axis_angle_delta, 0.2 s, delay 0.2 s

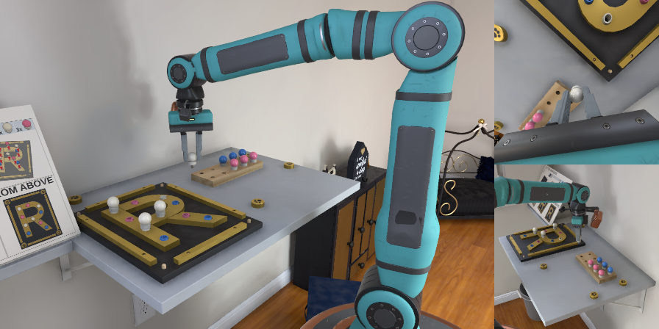R 601 56 96, 0 -1 -100, 71 71 -1, 24. Camera -68 849 437, 50 -80 -33, -85 -53 1

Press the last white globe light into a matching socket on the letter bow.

position: -1.7 12.4 -0.5; rotation: 0.99 0.16 0.01 0.5; gripper: 0.0
